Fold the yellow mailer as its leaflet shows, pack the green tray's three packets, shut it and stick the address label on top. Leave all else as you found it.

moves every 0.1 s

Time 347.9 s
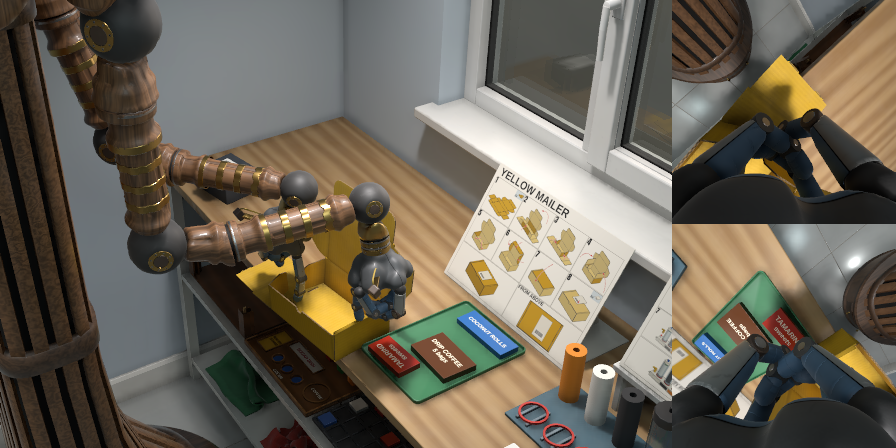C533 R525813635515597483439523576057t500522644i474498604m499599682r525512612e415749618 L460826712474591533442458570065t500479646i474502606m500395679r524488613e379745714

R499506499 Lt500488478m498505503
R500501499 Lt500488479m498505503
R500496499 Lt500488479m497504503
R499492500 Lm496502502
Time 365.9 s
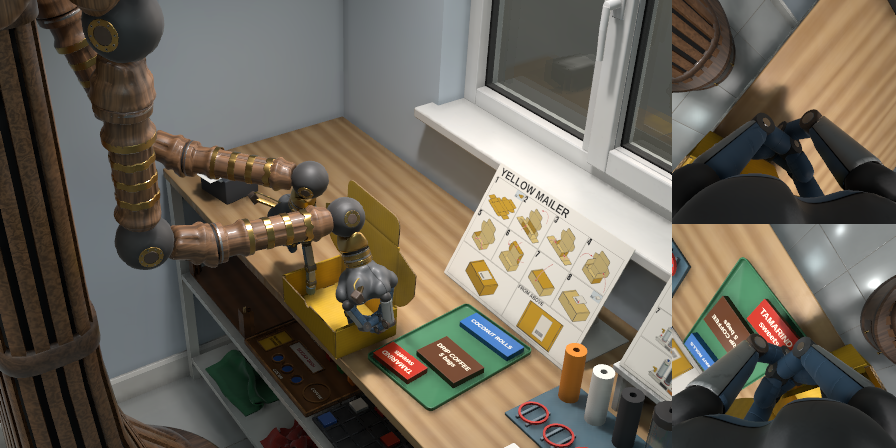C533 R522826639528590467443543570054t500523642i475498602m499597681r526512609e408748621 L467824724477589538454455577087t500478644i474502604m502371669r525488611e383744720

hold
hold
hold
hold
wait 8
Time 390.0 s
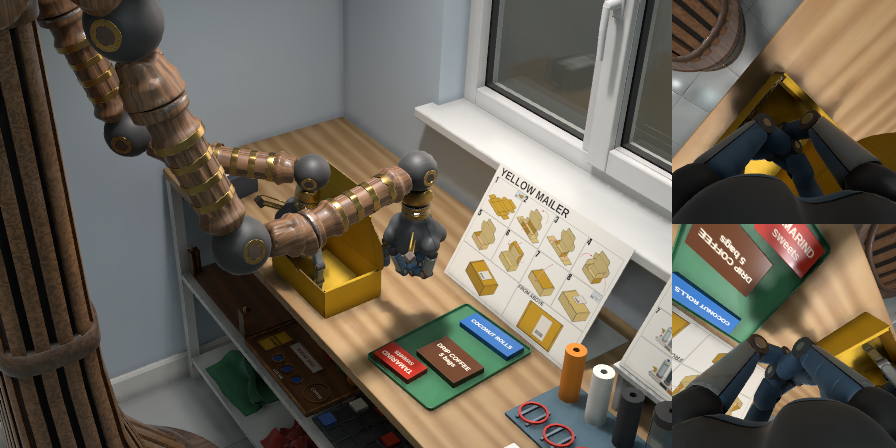C533 R538809668501600501443500582059t500524641i475498600m494602681r526511608e452742608 L474829724485595526449470581059t500477642i475502602m503398680r526488610e383744720

R460499501499512501500
R460498511499514501500
R465496519499516501500i501502509 Lm489494499
R472496525500519501500 Lm489496499
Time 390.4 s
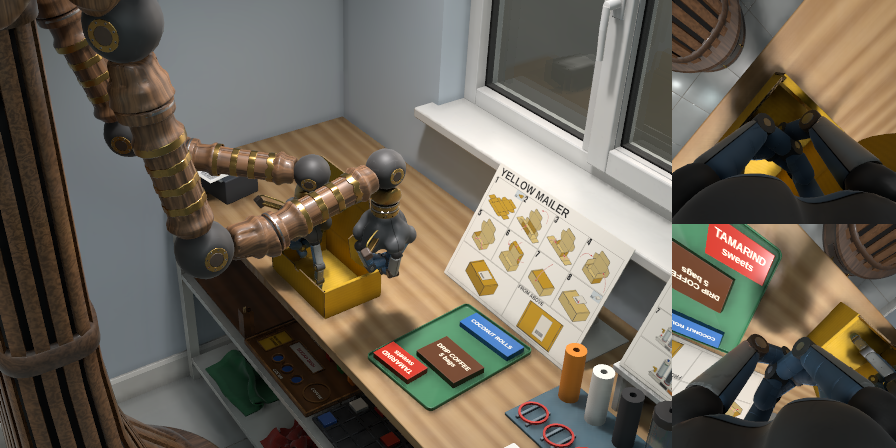C533 R523809670501600500460500592055t500524640i475498600m495598682r526511608e436747612 L473829724484595526449470581060t500477644i475502601m501397679r526488610e383744720

R478498527500521500500 Lm489497500
R486500526500519500500 Lm490498500
R494501523500517501500i501502508 Lm490500501
R499501518500515501500 Lm490501501
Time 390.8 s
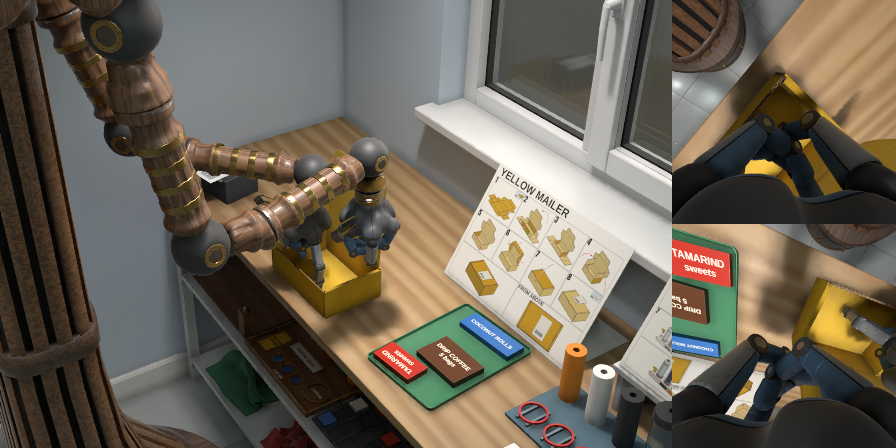C533 R515808682500600500492500600055t500524640i476498599m499599682r526511608e437746614 L473829724484595526449470581059t500477643i475502601m501398680r526488610e383744720

R500502513500511500500i500502508 Lm490502502
R499499499500500500500 Lm489503502
R499498484501488500500
R507497470501479500500 Lm489501501
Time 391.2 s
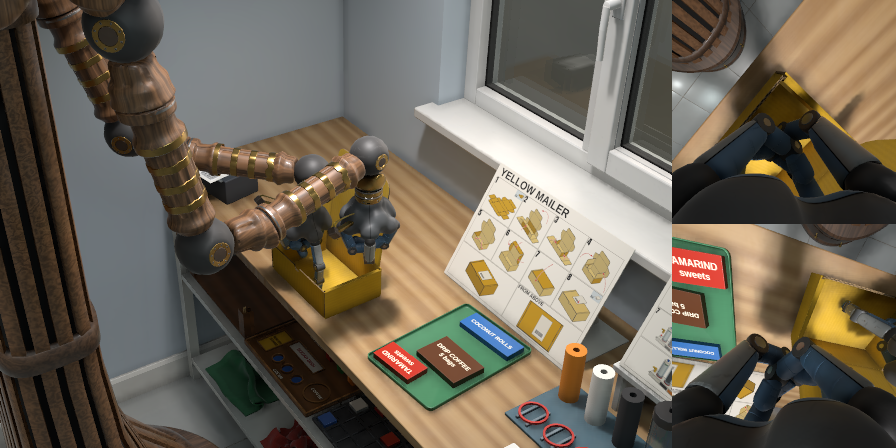C533 R515809681500600500493500600058t500524641i475498599m500601682r526511608e436747614 L474829724485596525450470581058t500477643i475502602m501399681r526488610e383744720

R515498463500473500500e494502492 Lm490499501
R511499462497476499500 Lm490498500
R502500465496483498500 Li501498508m490496499
R489500473496492498500 L495513502m490493498
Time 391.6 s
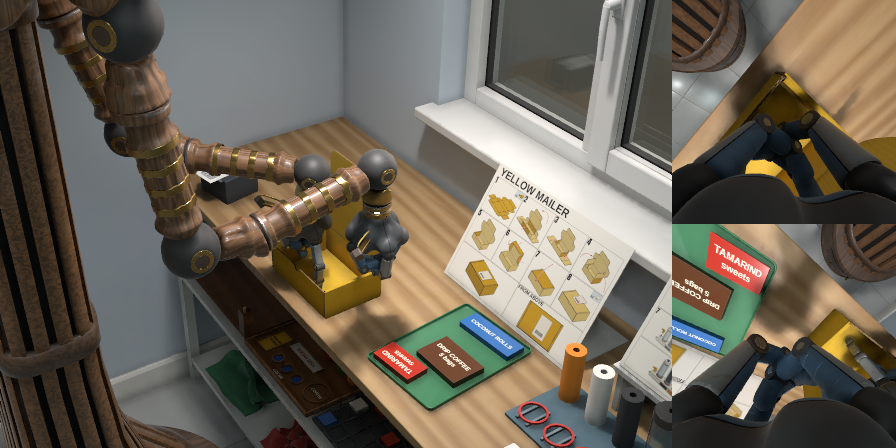C533 R519808665502600498459502591060t500524641i475498599m499603681r526511608e429748614 L474829724484596525450470581058t500477642i475502602m501399681r526488610e383744720

R482499480495498497500 Lm490491497
R486500490 Lm490490497
Lm490489496
hold
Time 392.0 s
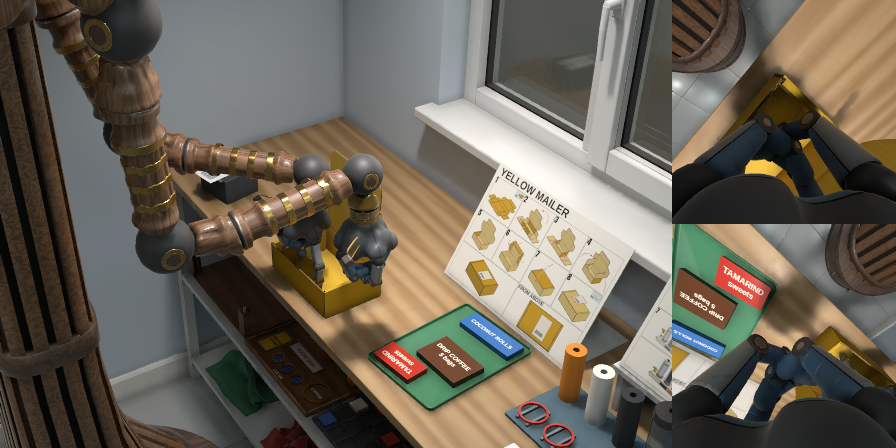C533 R514808660504600495458507590060t500524641i475498599m499603681r526511608e419749618 L473829725484595526449470581061t500477642i475502601m500396680r526488610e383744720

Lm490492497
Lm490494499
Lm490496500
R500499499 Lm490498500
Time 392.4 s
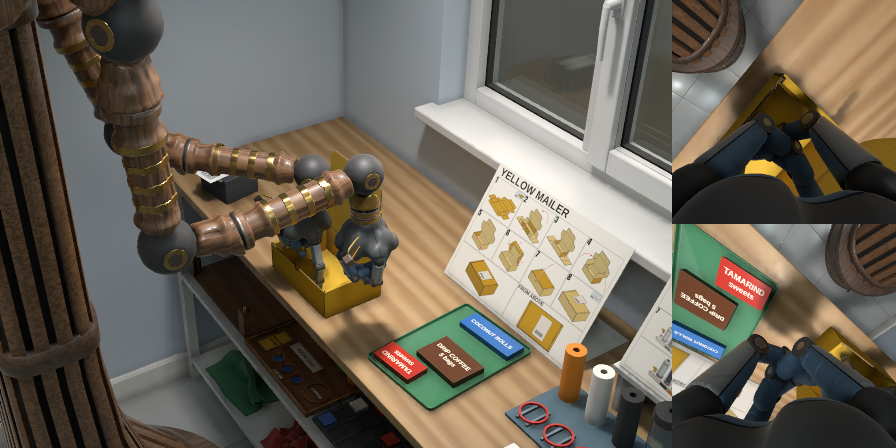C533 R515808659504600494458507590060t500524640i475498599m499603681r527511608e419749618 L473829724484595525450470581060t500477643i475502601m501397680r526488610e383744720

R501500499 Li500498508m490498500
Lm490497500
Lm490498500
Lm490497500
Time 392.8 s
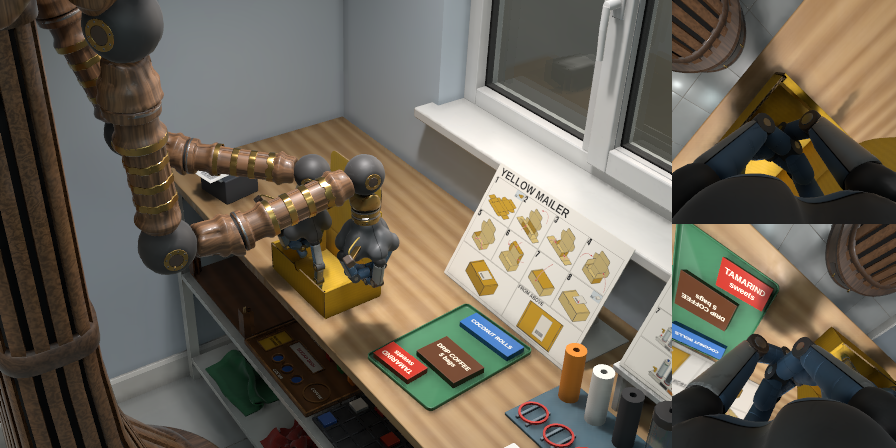C533 R515808659504600494458507590060t500524640i475498599m499603681r527511608e419749618 L473829724484595525450470581059t500477643i475502601m501398680r526488610e383744720

Lm490496499
R498500503 L495507501m490495499
R495500507499499499500 L496496501m490494499
R492499511497498499500 L497481502508497505500m492494499
R489499514497498499500 L496464502505498503500m500494498
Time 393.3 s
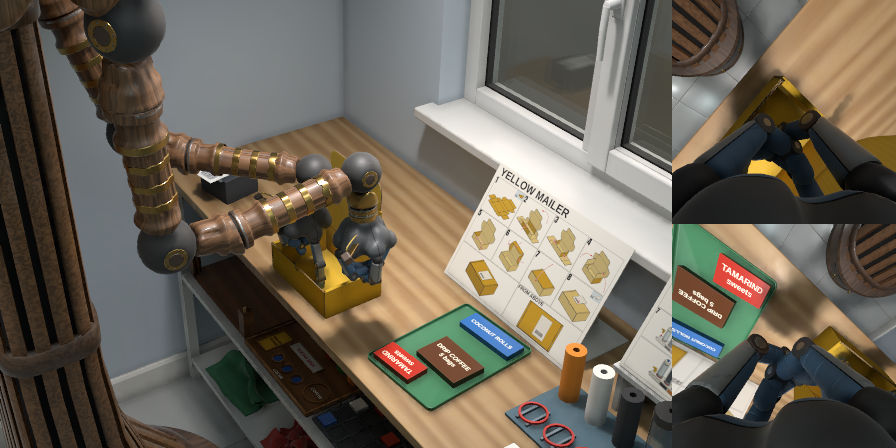C533 R514808662505600492456509590060t500524640i475498599m499603681r527511608e418749618 L472826725481594529449465579065t500477643i475502601m491392679r526488610e384744720

R487499516497498498500 L490458509500499499500m506497499
R484499519496498497500 L480463522495499496500m508499500
R482499522495497497500 L473474536492499495500
R482500524495496498500 L470488548492500495500
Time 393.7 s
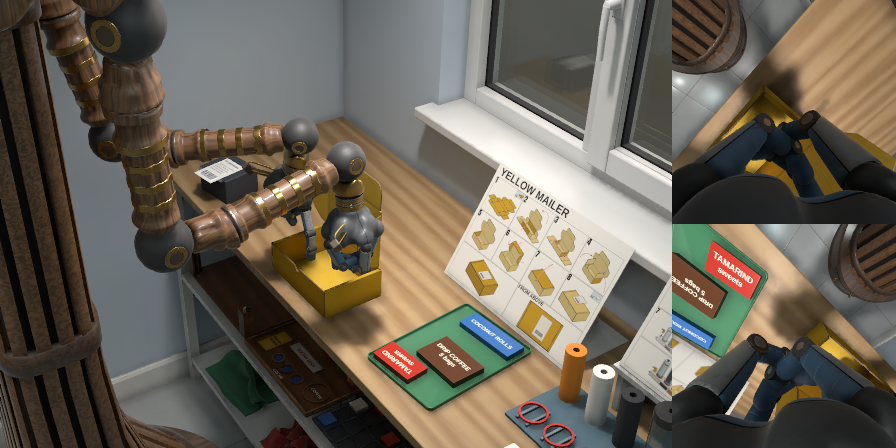C533 R508808670509599486454516587060t500524641i475498599m499603681r526511608e417749619 L466810733486597522447474581068t500477643i475502601m499389679r526488610e371747719

R483501525495497498500 L469497554492500495500m501501500
R483501525495497497500 L469500555492500495500
R483501524495496497500 L474500555493500495500
R483502524495496498500 L483500557494500495500
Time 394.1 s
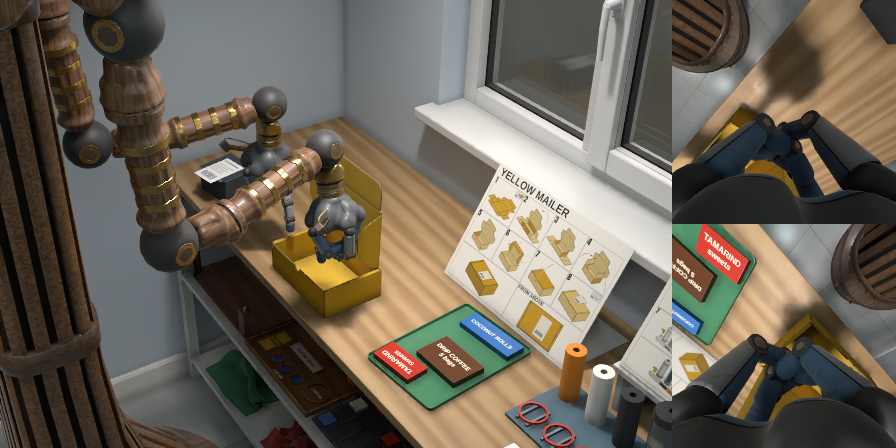C533 R500808681514597479450525583060t500524641i475498599m499603681r526511608e420749619 L453810757494599509446489583066t500477642i475502601m500390679r526488610e360749716

R485505523495497498500 L496500558494501496500
R486511521495498498500e530497497 L510500557495502497500
R490516516496499498500e528496499 L523500553497503498500
R495518510497499498500e522496501 L534499546499503498500
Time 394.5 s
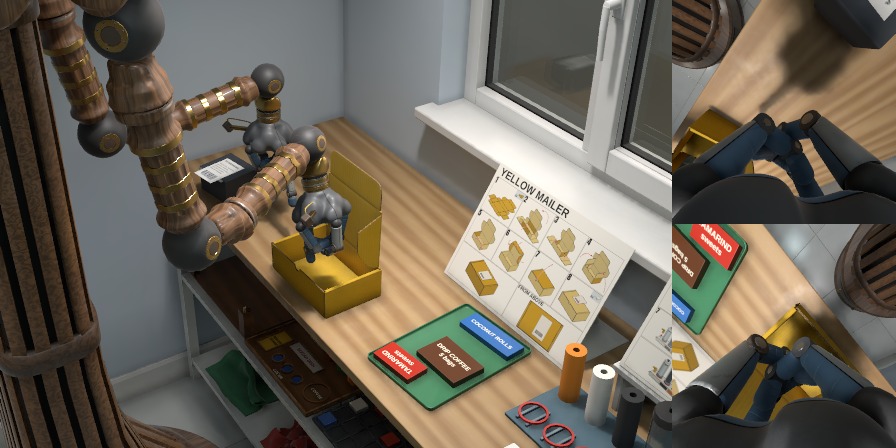C533 R495813690519594471449534579060t500524641i475498599m499603681r527511608e432747618 L457810781499600501448499585067t500477642i475502601m500390679r526488610e368746727

R496517506498499498500 L540498529500504499500
R497515504498500499500 L541497508500504499500
R497512502498500499500 L533497490
R498509501 L520498479
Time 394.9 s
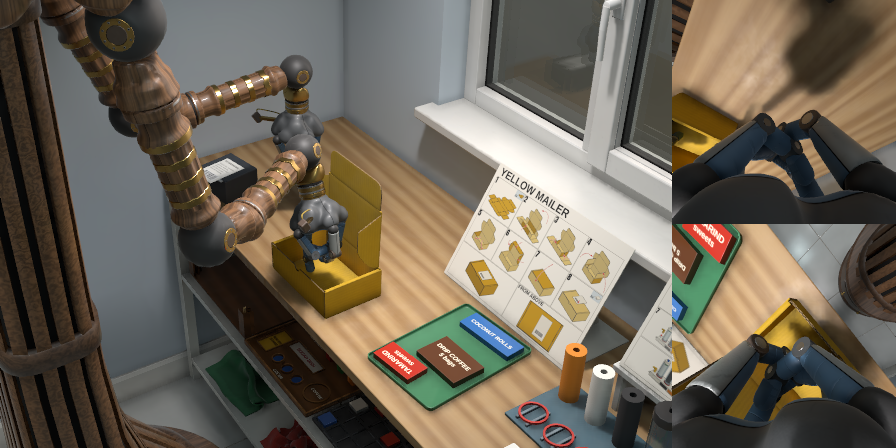C533 R494820693521592467449539577060t500524640i475498599m499603681r527511608e437746620 L474810788499600499452500588067t500477643i475502601m500390679r526488610e382741739

R499506500 L508498479
R499502500500500500500 L501499489
hold
hold
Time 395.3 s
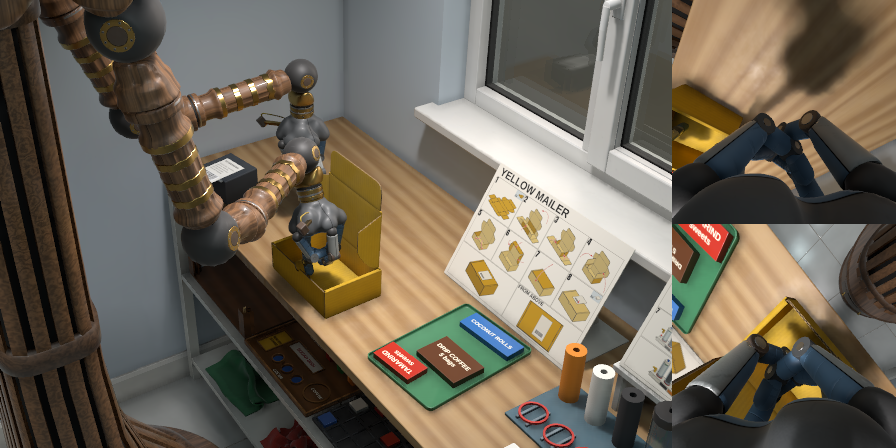C533 R494821693522592467449540577060t500524640i475498599m499603681r527511608e439746620 L476810783500600500452500588067t500477643i475502601m500390679r526488610e382741737

R500500499
hold
hold
R499499498 L499498498
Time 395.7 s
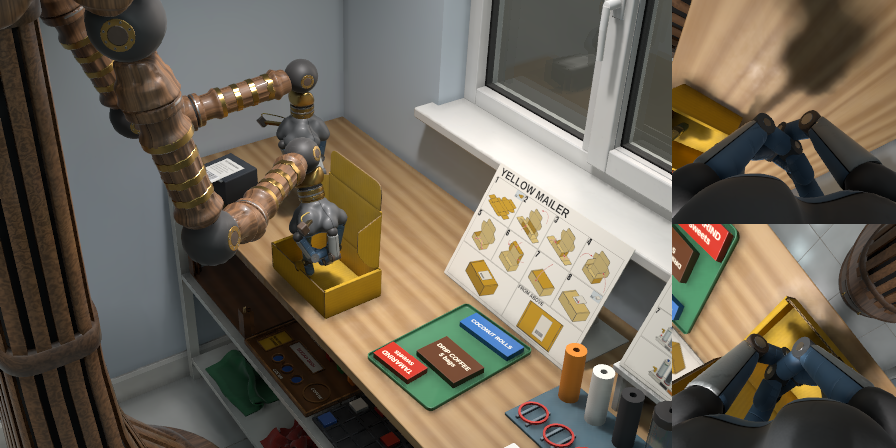C533 R494821693521592467449539577060t500524641i475498599m499603681r526511608e439746620 L476810783500600500452500588066t500476643i475502601m500390679r526488610e382741737

R499500498
R499500498 L500499498
hold
hold
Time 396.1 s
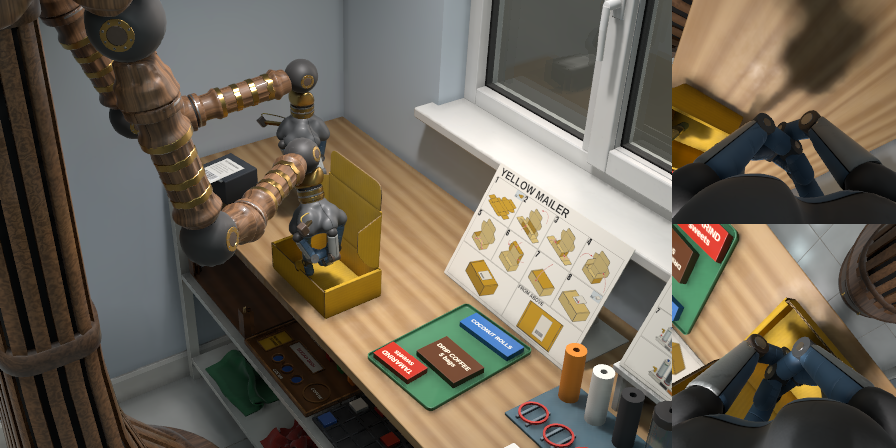C533 R494822693521592467449539577060t500524641i475498599m499603681r526511608e438746620 L477810783500600500452500588067t500477642i475502601m500390679r526488610e382741737

R499507500 L497499498
R499515500 L495499497
R500517499 L495499497
R499516499 L495499496
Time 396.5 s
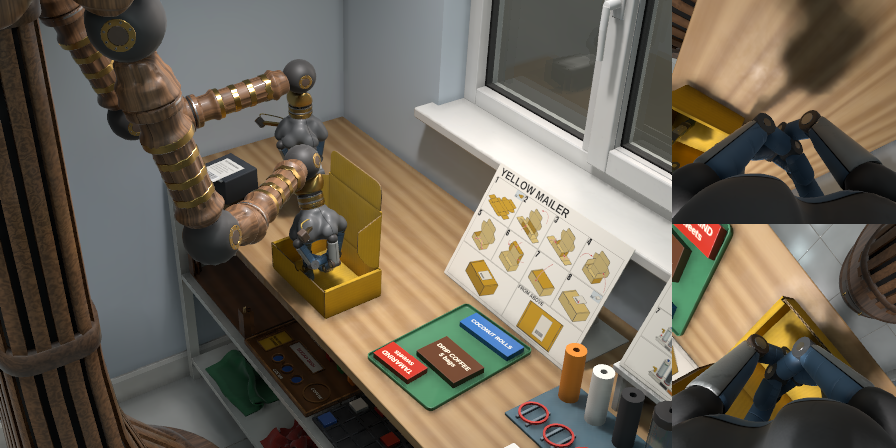C533 R494827693522592467449539577059t500524641i475498599m499603681r527511608e439746621 L475809782500600500452500588067t500477642i475502601m500390679r526488610e381742736

R499516498 L495500496
R499520497 L494500496
R499519496 L491500493500499500500
L487501487500498500500
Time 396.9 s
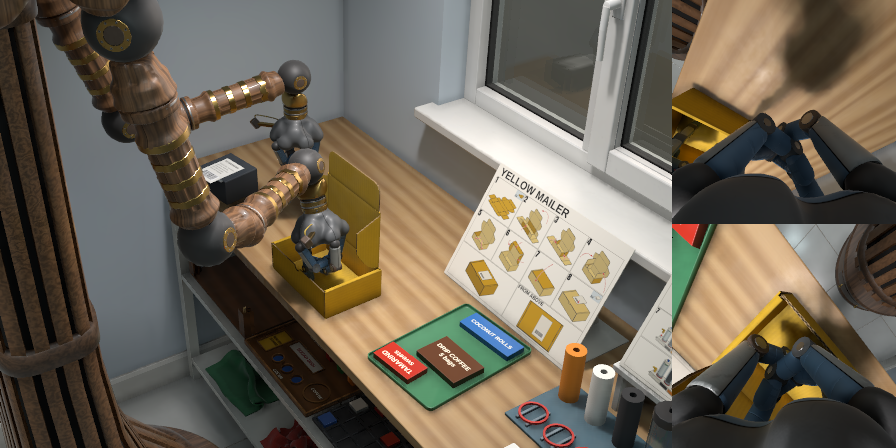C533 R494829694518595474447532579052t500524640i475498599m502596682r527511608e438746620 L472809780501600500451500587067t500477643i475502600m500390679r526488610e378743734

L483501479500495501500
R497514494 L480501472500492501500m501499500
L484499466500489500500m503496500
L491498462500487500500m506494498
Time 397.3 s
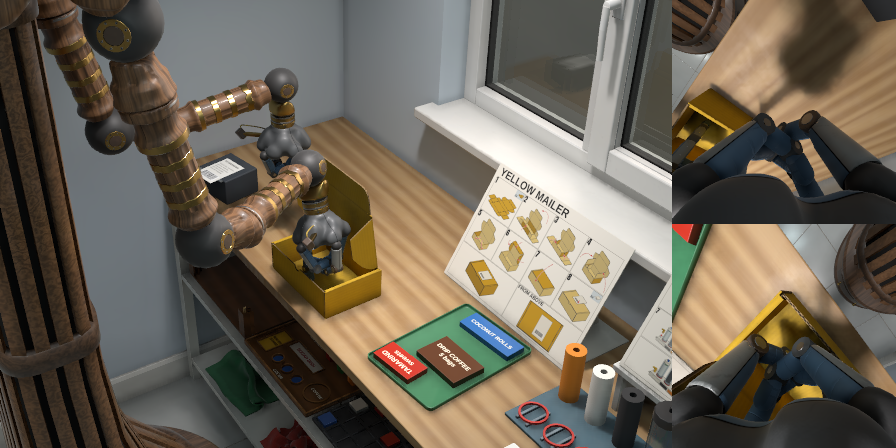C533 R494829694517595475447530579052t500524640i475498599m503595682r527511608e437746619 L465810771500600500443500582062t500476643i475502601m497394680r526488610e370746726

L500496462500485501500m509489496
L508496464499482501500m510488495
L514497469499480500500m508489495
L517499475499480500500m502491496
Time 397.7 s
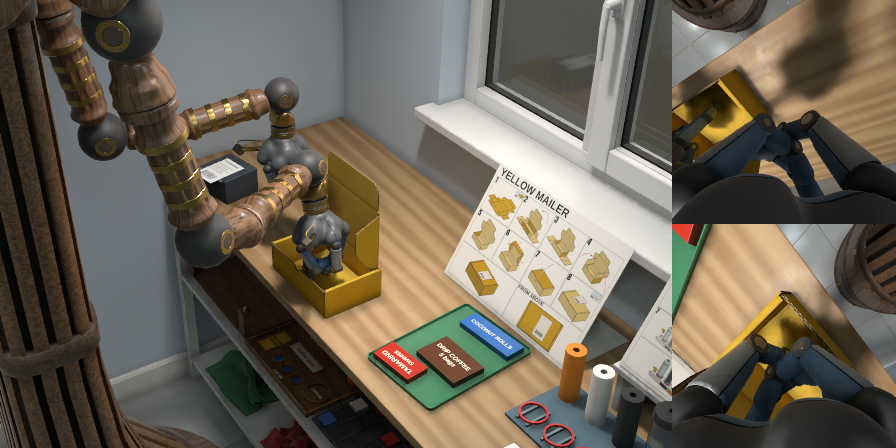C533 R494829694518595475447530579052t500524641i475498599m502595682r526511608e437746619 L466809755500600501423499564067t500476642i475502601m506390679r526488610e368747722

L517501484499483500500m493495496
L515502491500486500500m490495497
L514502495500488499500m490498498
L511503497499490499500m490502500
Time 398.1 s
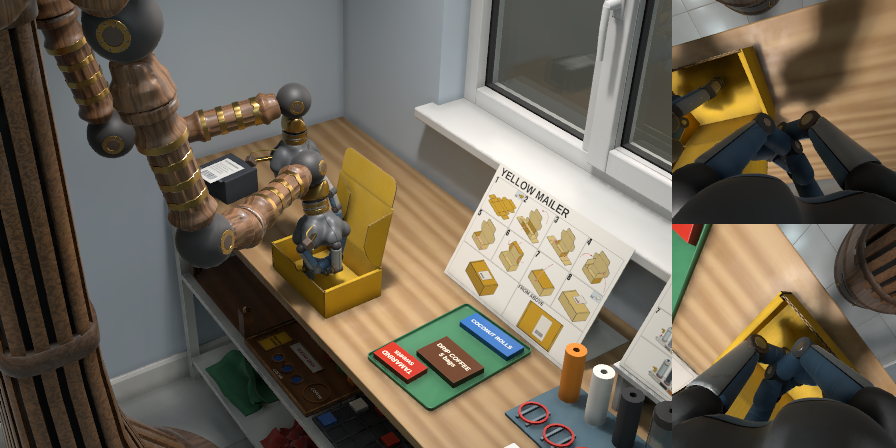C533 R494829694517595476447530579052t500524641i475498599m502596682r527511608e437746619 L474809748500600500409500542069t500476642i475502601m503387677r526488610e373746723

L501500500500498500500m490504502
L490497505500506500500m489505503
L480496512500513500500m489506503
L475496518500519500500m492506503
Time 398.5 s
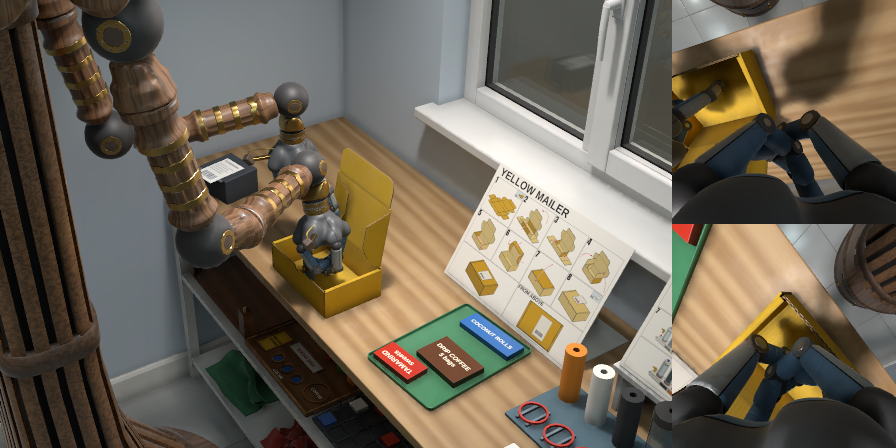C533 R495829694517595476447530579053t500524640i475498599m503596682r527511608e437746619 L470809750500600500413500549064t500476642i475502601m494393680r526488610e370747722

L478498528500524500500m500502502
L481500534501525501500m509497500
L475501520503516502500m511495498
L468501499504506503500m506496498
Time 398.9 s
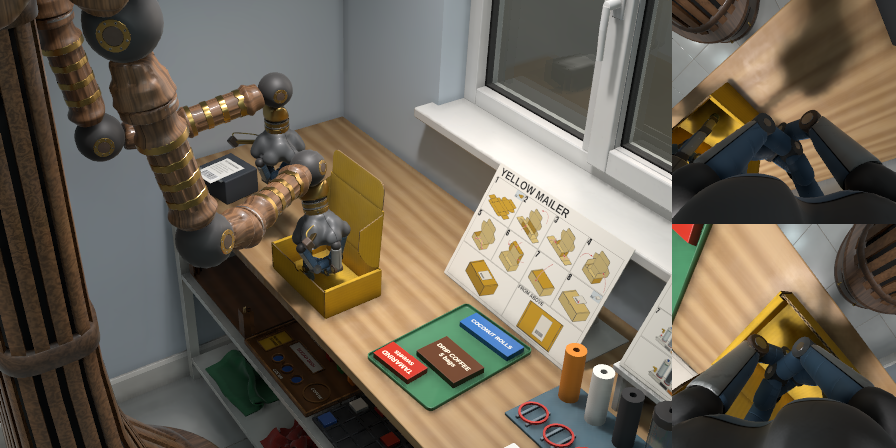C533 R495829694517595475447530579052t500524640i475498599m503595682r527511608e437746619 L460808761499600501433499574064t500477643i475502600m499393681r526488610e365748721

L470500489504501503500
L478499490504499502500m499499499
L488500494
hold
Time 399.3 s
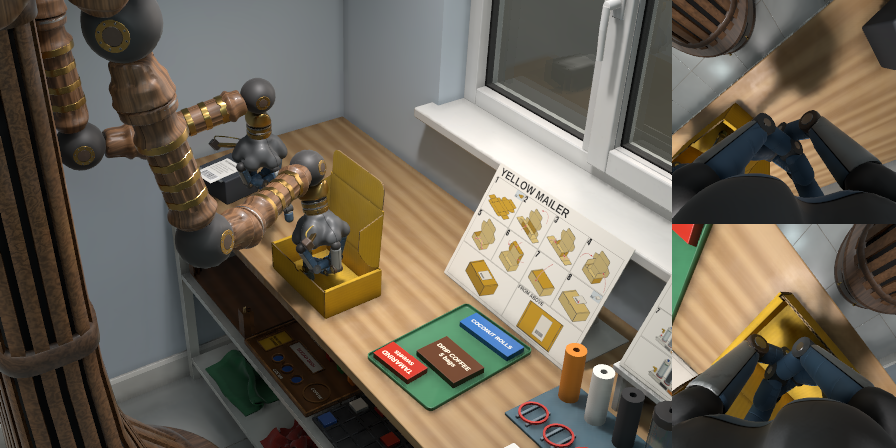C533 R494829694518595475447530579052t500524640i475498599m502596682r527511608e437746619 L450808757497600506433494574066t500477643i475502600m501391679r526488610e357749714

L501500501500500501500
L501500500
hold
hold
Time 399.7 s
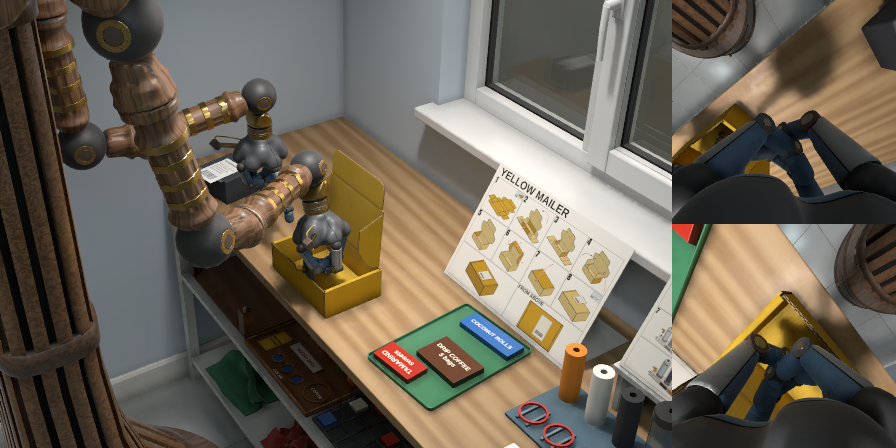C533 R495829694517595475447530579052t500524641i475498599m503596682r527511608e437746619 L450808757496600506434493574066t500476643i475502601m501391679r526488610e357749714

hold
hold
L500501500
hold
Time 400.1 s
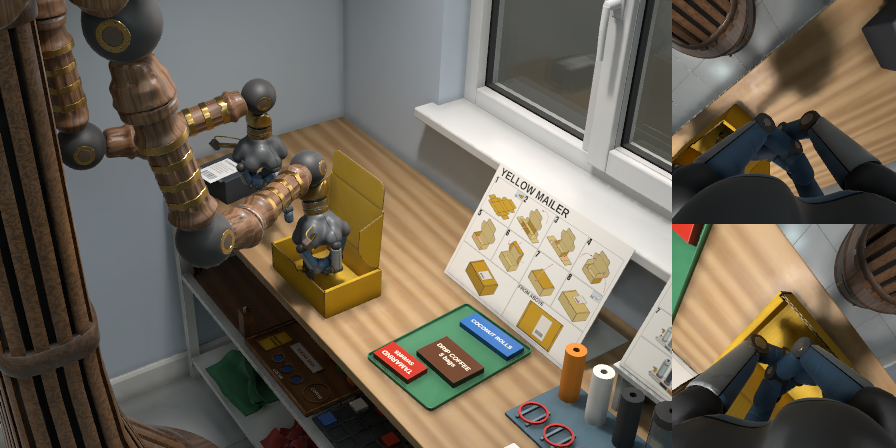C533 R494829694518595475447530579052t500524641i475498599m502596682r527511608e437746619 L450809757496600506434493574066t500476642i475502601m501391679r526488610e357749714

hold
hold
R497502494 L498500500
R497489494 L496500500
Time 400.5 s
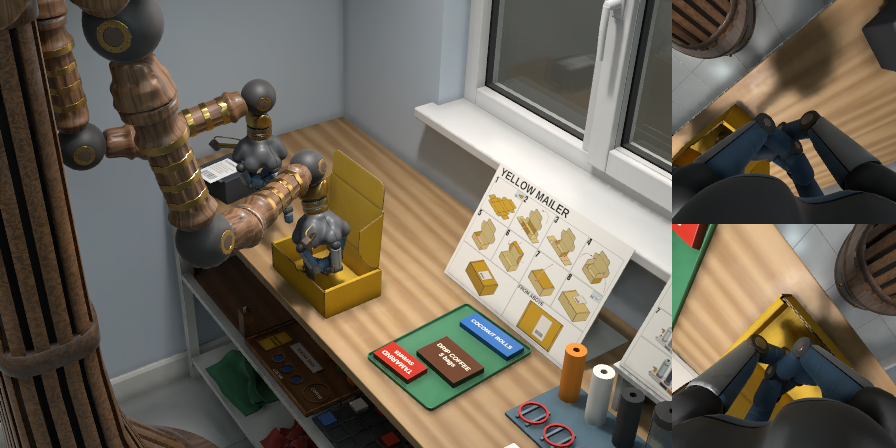C533 R494828693518595473448533579057t500524641i475498599m500600681r527511608e437746619 L450809757496600506434493574066t500476642i475502601m501391679r526488610e357749714

R497473494493501496500 L494499501500499500500
R498460491498500498500 L493499500
R499462482502501501500 L492499499499499499500
R502469473504501503500 L492499500
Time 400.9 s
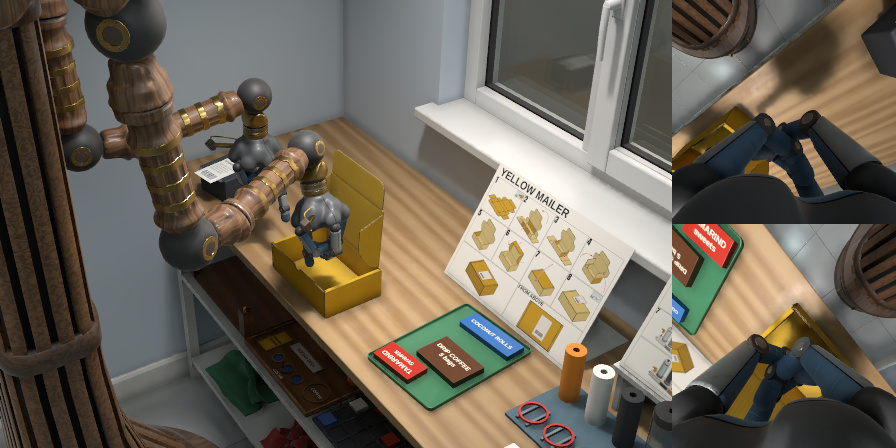C533 R495813688518595474448532579060t500524640i475498599m499603681r527511608e428748619 L448809758497600505432494573066t500476642i475502600m501391679r526488610e355749713

R507476465506501504500 L493500501
R514486454506502504500e454500508 L492501501500499500500
R520495445506503503500e466499507 L491501501500498500500
R523498441507505503500e479499504 L490501501499498500500
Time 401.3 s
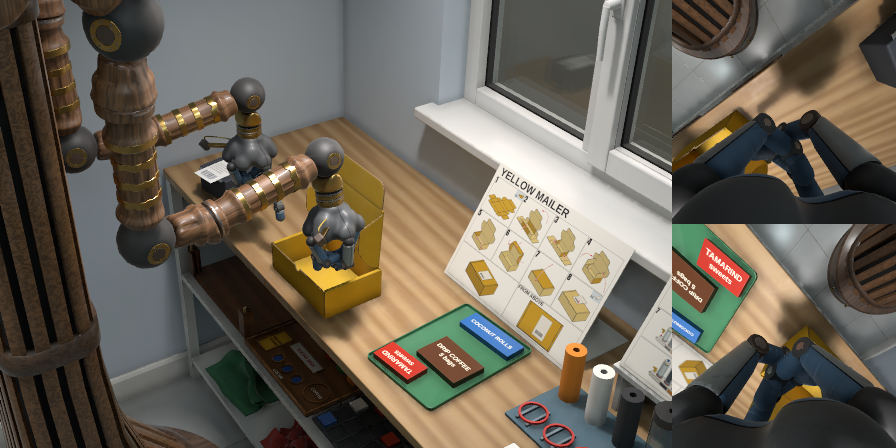C533 R501808668510598484449519584060t500524640i475498599m499603681r527511608e408748622 L444809758497600504431495572066t500477643i475502600m501391679r526488610e352749711

R524499442506510502500e494500502 L489500501499498499500
R526502448505518501500e508500498 L488500501499498499500
R527505455504525500500e518501495 L486500501
R527506461503529499500 L486500502499498500500
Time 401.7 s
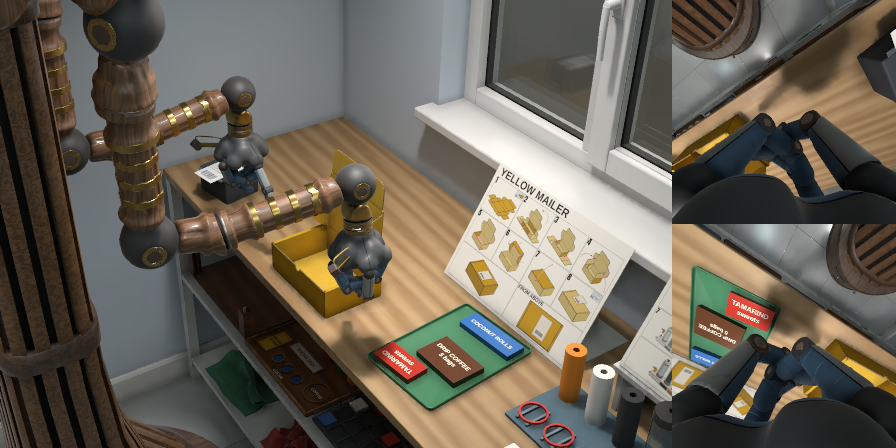C533 R513810647505599490476511596060t500524640i475498599m499603681r527511608e410748621 L439809759498600503429497571066t500476643i475502600m501391679r526488610e349749708

R526506467503530499500 L487501502499498499500
R526506472503531499500 L488501502499498499500
R526506474503531499500 L488500501e496499492
R526507477503531499500 L489500501500498500500
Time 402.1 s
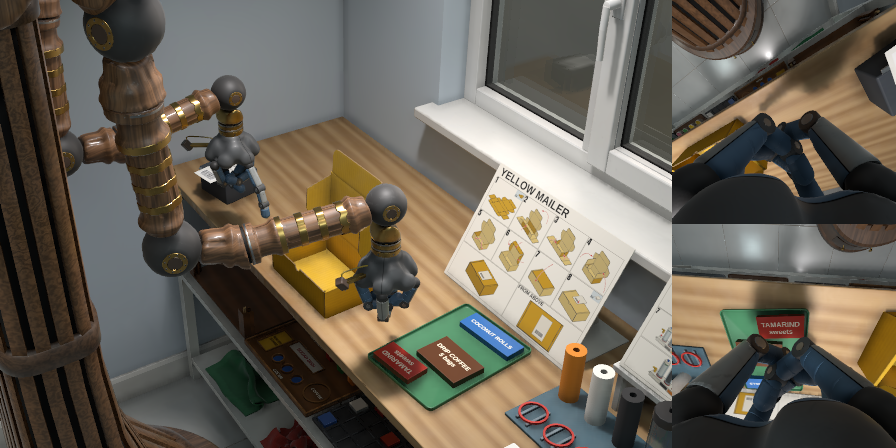C533 R525813635502600493523507597060t500524641i475498598m499603681r527511608e421748615 L434809760499600501427498569066t500476642i475502601m501391679r526488610e346748705

R527507481503530499500 L490500501
R528506484503530499500 L491500501499499499500
R528505487503530499500 L491500501
R529505491503529499500 L492500501500499500500
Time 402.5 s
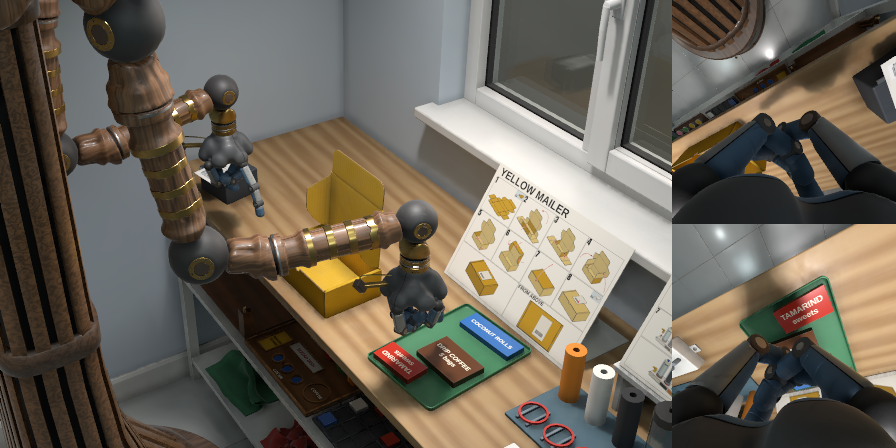C533 R538816629500600496564503576060t500524641i475498599m499603681r527511608e435747608 L430809760500600500426500567066t500476642i475502601m501391679r526488610e344748703

R527504494503526499500 L494500501500499500500
R521503496503520499500 L495500501
R514502498502513499500 L495500501500499500500
R505500499501506499500
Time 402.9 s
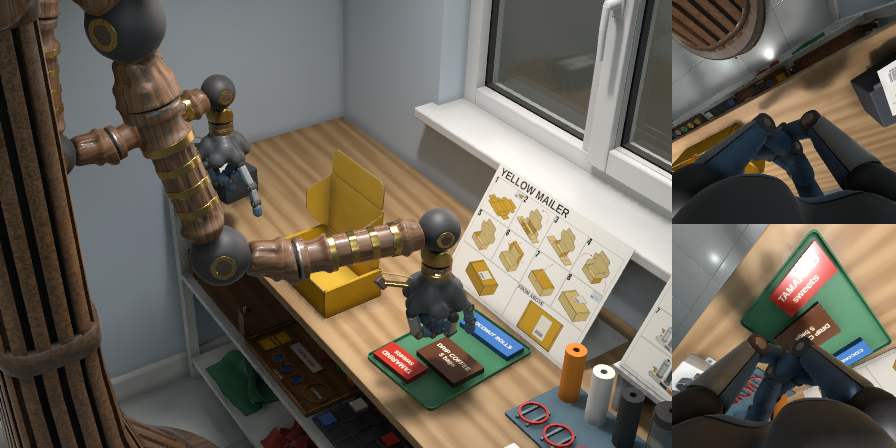C533 R547818627499600500582501557060t500524640i475498599m499603681r527511608e445744604 L428809760500600500425500566066t500476642i475502600m501391679r526488610e343748701

hold
hold
hold
hold
hold
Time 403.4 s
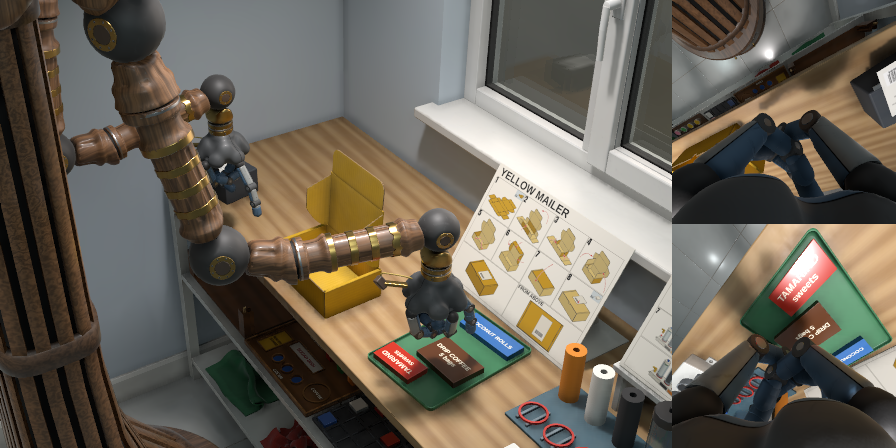C533 R546818627500600500583500556060t500524640i475498599m499603681r527511608e445744604 L428809760500600500425500566066t500476642i475502600m501391679r526488610e343748701

R499499501 L499500501
R499499502
hold
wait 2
Rt500510488m501500499
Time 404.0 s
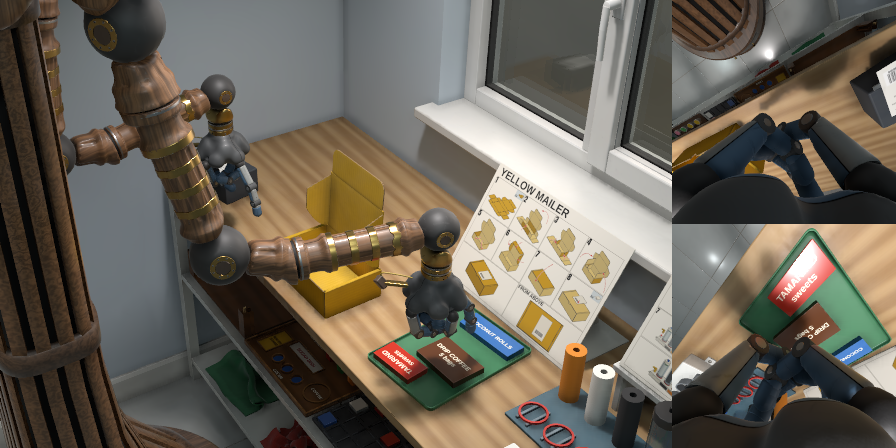C533 R547818628500600500583500556060t500524641i475498599m499603681r527511608e445744604 L428809761500600500425500566066t500476642i475502601m501391679r526488610e343748702

Rt500489519m501485504
Rt500484519m501484504
Rt500489507m501484504
Rt500489505i500503507m501488502
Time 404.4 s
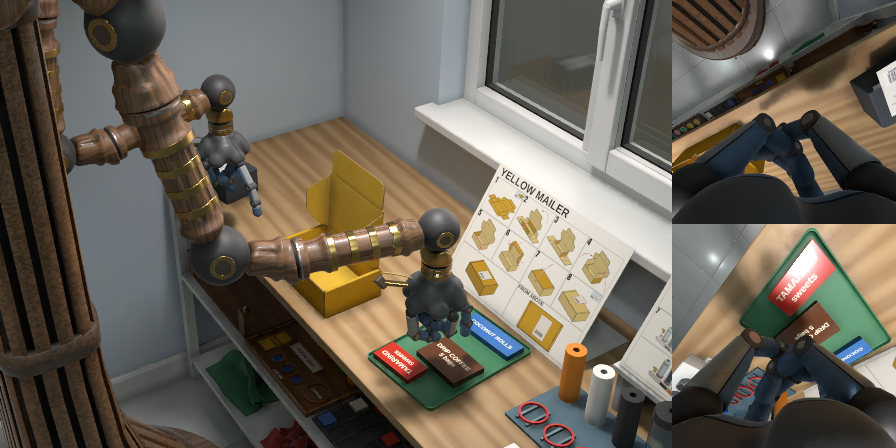C533 R547818628500600500583500556058t500511658i476497605m500589684r525511612e445744604 L428809761500600500425499566066t500476643i475502600m501391679r526488610e343748702

Rt500489505i499503506m500491501r500495501
Rt500488506m500493500
Rt500490504i499503505m500495500
Rt500490503i499503505m500496499
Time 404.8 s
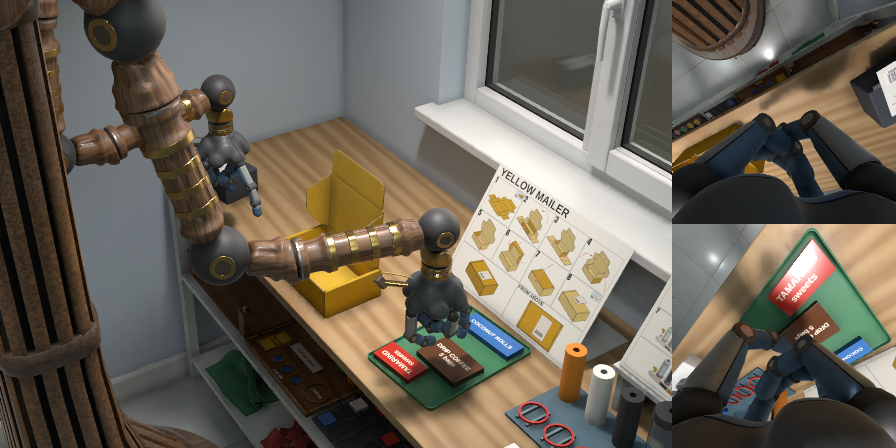C533 R547818628500600500583500556062t500498662i475497609m500579685r525511614e445744604 L428809761500600500425500566066t500476643i475502600m501391679r526488610e343748702

Rt500490503m500496499
Rt500489503m500496499r501495499
Rt500488504m500495499
Rt500486506m500495499 B501500500
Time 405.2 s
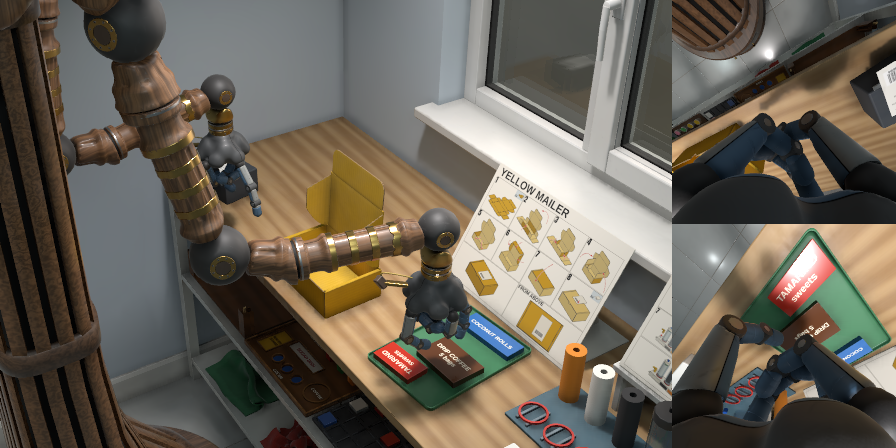C533 R547818628500600500583500556070t500484667i475496611m500573684r525511614e445744604 L428809761500600500425500566066t500476643i475502600m501391679r526488610e343748702

Rt500484507m500495499 B508500500
Rt500485505m500495499 B519500500
Rt500489501m500496499 B528501500
R502501502t500489500m500496498 B531501500
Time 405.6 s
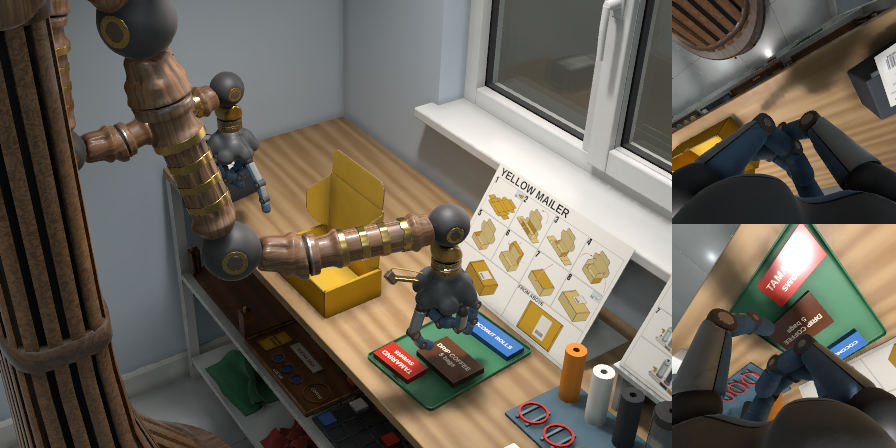C533 R554818632500600500583500556082t500467672i475496611m500568683r525511614e451744608 L435809765500600501425500566066t500476642i475502600m501391679r526488610e349748706

Rt500489499m500496498 B526500501
Rt500488500m500496498 B514500501
Rt500486501m500495498
Rt500488502m500495498
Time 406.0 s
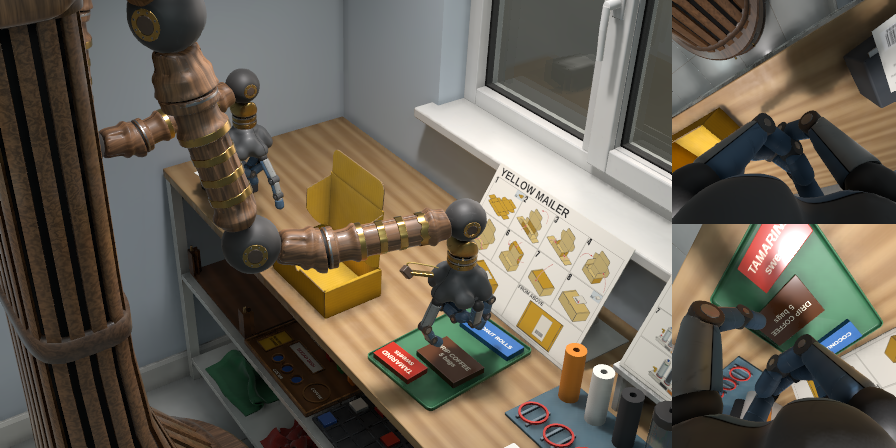C533 R559818636500600500582500557092t500451672i475496611m500562680r525511614e456745612 L441809769499600500425499566066t500476642i475502600m501391679r526488610e354748709

Rt500491502 L494498498500500499500
Rt500495501
Rt500496502
Rt500496502
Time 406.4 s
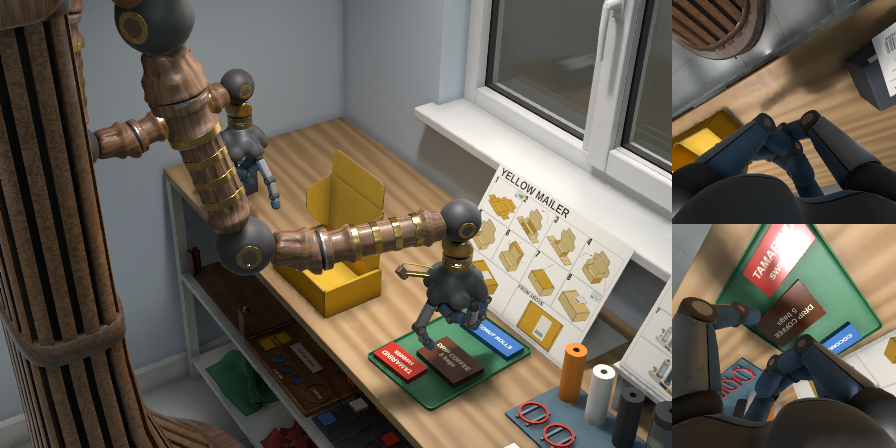C533 R558818636500600500582500557097t500443675i475496611m500560679r525511614e456744612 L440809769500600500425500566066t500476642i475502600m501391679r526488610e354748709

Rt500496503
Rt500496502
Rt500497502
Rt500499500i499503502r501497498
